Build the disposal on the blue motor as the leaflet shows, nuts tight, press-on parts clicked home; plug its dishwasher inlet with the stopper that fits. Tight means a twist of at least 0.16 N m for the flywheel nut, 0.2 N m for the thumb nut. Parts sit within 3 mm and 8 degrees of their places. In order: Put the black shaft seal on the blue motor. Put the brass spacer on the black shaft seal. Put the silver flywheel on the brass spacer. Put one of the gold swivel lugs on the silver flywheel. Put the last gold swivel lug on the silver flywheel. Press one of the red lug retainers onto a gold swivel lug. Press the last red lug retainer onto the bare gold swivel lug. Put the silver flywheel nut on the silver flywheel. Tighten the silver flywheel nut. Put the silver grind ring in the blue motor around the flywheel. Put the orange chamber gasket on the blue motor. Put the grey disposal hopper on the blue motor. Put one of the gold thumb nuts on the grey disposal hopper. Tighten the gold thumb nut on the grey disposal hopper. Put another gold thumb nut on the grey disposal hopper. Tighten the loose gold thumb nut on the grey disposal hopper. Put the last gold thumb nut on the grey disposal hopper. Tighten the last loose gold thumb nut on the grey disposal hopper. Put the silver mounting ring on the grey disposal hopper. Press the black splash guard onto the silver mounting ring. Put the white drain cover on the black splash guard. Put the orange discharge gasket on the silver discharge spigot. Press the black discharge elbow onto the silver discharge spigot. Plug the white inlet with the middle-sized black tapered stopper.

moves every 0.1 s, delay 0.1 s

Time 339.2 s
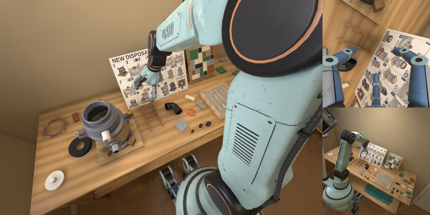C557 R485618353473596502458486590087t500443647i543525647m459524647e532511286

Rt500509500i489494500m511494500
R500501500t500510500i489494500m511494500
Rt500512500i489494500m509495500
Rt500512500i495497500m505497500
Rt500513500i495497500m503498500
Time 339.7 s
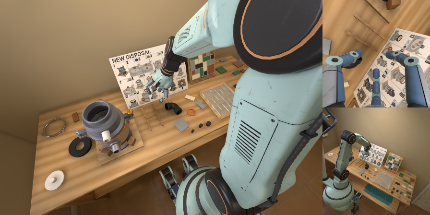C557 R493621352469595500451484586054t500458647i528516647m474515647e535511285

Rt500503499i496498499m504498499 B500497500
Rt500510497i485491494m514492494 B500494500
Rt500503499i497498499m502499499 B500490500
Rt500512497i489494495m510494495 B500487500
Rt500500502i507504503m493504503 B500483500
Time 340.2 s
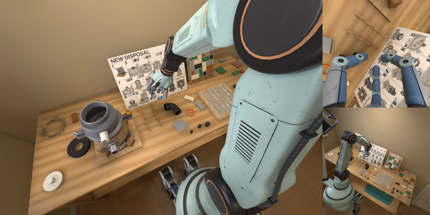C557 R493621352469595500451484586028t500472645i516509644m484509644e535511285

Rt500500502 B500480500
Rt500497502 B500478500
B500476500
B500473500
B500470500
